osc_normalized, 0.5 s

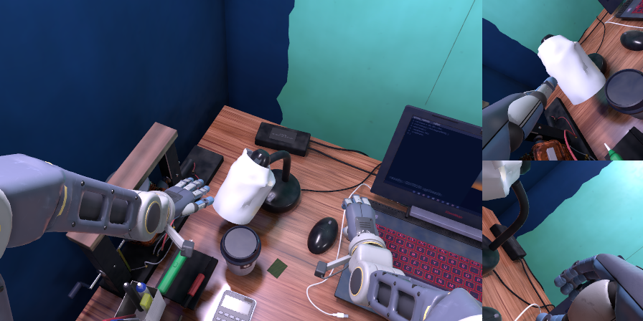R 789 -137 146, 44 20 -87, 81 32 49, 36, tips 12 15 104, 18 63 105, 3 64 106, -10 64 102. L 606 144 207, -5 1 -100, -100 -4 5, 24, tips 46 -87 63, 22 -118 84, 3 -129 86, -15 -122 82. Camera 311 -130 952, 52 26 -81, 44 -90 -1

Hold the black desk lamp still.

[0.057, 0.389, -0.210, 0.046, -0.132, 0.467, 0.09, 0.000, 0.000, 0.000, 0.000, 0.000, 0.000, 0.000, 0.000, 0.000, 0.000, 0.000, 0.000, -0.112, -0.024, -0.324, -0.104, 0.071, 0.072, 0.42, 0.000, 0.000, 0.000, 0.000, 0.000, 0.000, 0.000, 0.000, 0.000, 0.000, 0.000, 0.000]
